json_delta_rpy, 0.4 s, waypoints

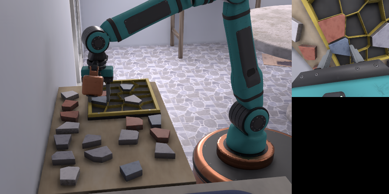R 699 221 840, 0 0 -100, -100 -1 0, 57. Camera 548 1505 1423, -2 -91 -41, -100 2 -1

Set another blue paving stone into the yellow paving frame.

{"arm": {"position": {"x": -0.3, "y": -0.3, "z": -2.5}, "grip": 0.60}}
